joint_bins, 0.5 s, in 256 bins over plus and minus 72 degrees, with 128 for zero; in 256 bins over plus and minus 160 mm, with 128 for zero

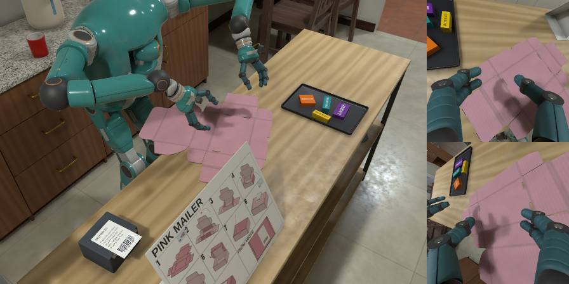R joints 94 78 -70 117 -95 42 -26, 541 -112 132, 43 55 -72, 17 -83 -53, 80, tips 0 -49 146, 12 48 147, -12 48 147. L joints 96 76 -72 118 -114 52 -25, 574 146 129, 59 -33 -74, -25 -94 22, 57, tips 0 38 146, 12 -36 146, -12 -36 146. Torso joints 433. Base. Camera 1178 -984 995, -43 60 -68, 81 58 0

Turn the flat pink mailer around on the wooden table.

131 129 125 129 102 142 130 163 128 128 128 128 128 128 128 128 128 128 128 128 128 128 128 128 116 128 128 128 128 128 128 128 128 128 128 128 128 128
